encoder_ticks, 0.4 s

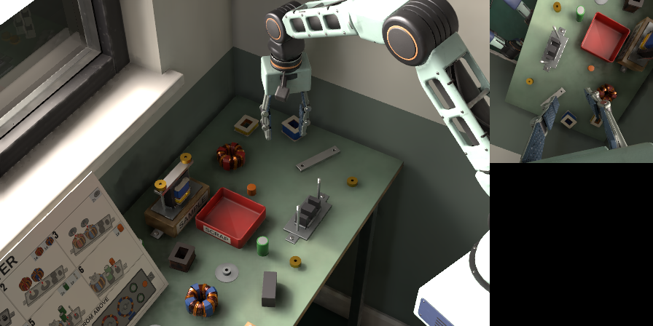R joints -12 40 -9 83 7 58 31, 592 62 916, -1 1 -100, 49 87 0, 63. Torso joints 326. Camera -369 867 2120, 56 -40 -72, -61 -80 -3
1913,2502,1948,2993,2129,2711,2395,63,326

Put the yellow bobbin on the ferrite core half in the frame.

1987,2590,2017,2890,2064,2571,2106,63,326
